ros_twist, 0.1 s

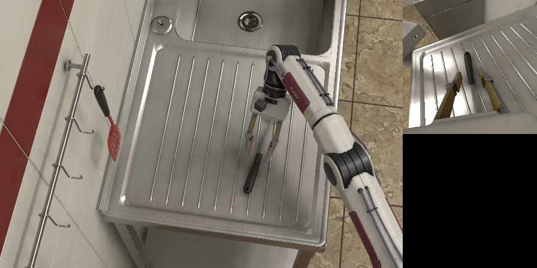R 616 7 50, -39 56 -73, 82 57 0, 46. Camera 80 505 1761, 36 -21 -91, -58 -81 -4

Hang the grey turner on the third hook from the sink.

twist: {linear: {x: -0.010, y: 0.013, z: -0.035}, angular: {x: 0.00, y: 0.00, z: 0.00}}
gripper: {position: 0.046}
